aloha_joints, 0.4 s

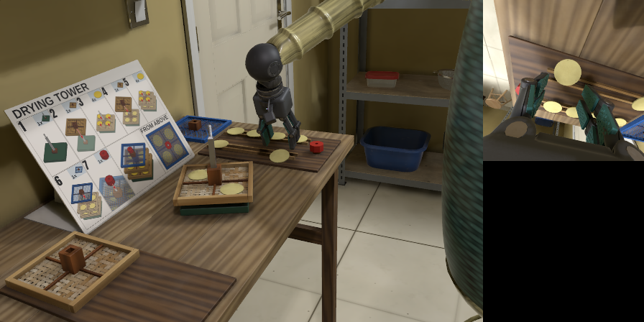R joints 107 44 58 113 -99 -83 -33, 691 -250 65, 8 -33 -94, 98 21 1, 62. Torso joints 649. Camera 1 714 560, 59 -69 -43, -78 -63 -7
[1.863, 0.762, 1.005, 1.975, -1.722, -1.445, -0.580, 0.55, 0.649]

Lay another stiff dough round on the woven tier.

[1.850, 0.752, 0.987, 1.969, -1.740, -1.430, -0.569, 0.55, 0.649]
